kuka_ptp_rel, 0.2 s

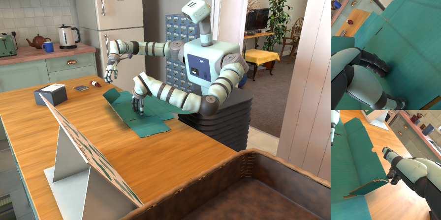R joints 78 71 -49 106 105 -68 39, 565 -163 110, 1 17 -99, 81 58 11, 0, tips 54 80 67, 19 68 88, 4 71 93. L joints 70 39 -39 88 119 -96 -10, 532 53 15, 1 0 -100, 5 100 0, 50, tips 13 -8 105, 18 -71 106, 3 -70 105. Torso joints 176. Base. Camera 1008 1057 522, -48 -77 -41, -84 54 -1

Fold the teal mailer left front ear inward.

R: PTP_REL {A1 0.12, A2 -0.04, A3 0.04, A4 -0.19, A5 0.18, A6 -0.14, A7 -0.09}
L: GRIP(48.1)
L: SET_thumb({thumb_x 0.9, thumb_y -3.3, thumb_z 0.2})
L: SET_index({index_x 0.4, index_y 2.6, index_z -0.4})
L: SET_middle({middle_x 0.4, middle_y 3.8, middle_z -1.5})
